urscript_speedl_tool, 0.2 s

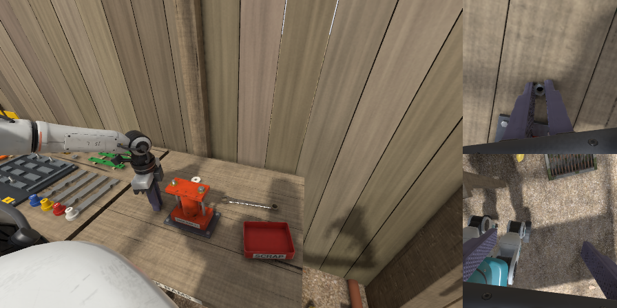R 354 182 -83, 0 100 0, 77 0 -64, 128. L -266 528 454, 1 100 0, -5 0 100, 16. Base. Camera 543, 0 56 83, 100 0 0

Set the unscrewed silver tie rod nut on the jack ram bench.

speedl(in_tool([0.000, 0.000, 0.000, 0.00, 0.00, 0.00]), a=5) # right
rq_move(0) # right
speedl(in_tool([0.001, 0.000, 0.010, 0.00, 0.00, 0.00]), a=5) # left
rq_move(195) # left
set_base([0.000, 0.000, 0.00])
